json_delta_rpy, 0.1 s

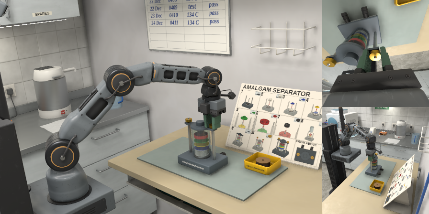R 562 -256 197, 0 0 -100, -1 -100 0, 27. Base. Camera -456 -1121 690, 63 72 -29, 73 -68 -9

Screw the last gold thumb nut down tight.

{"arm": {"grip": 0.17}}
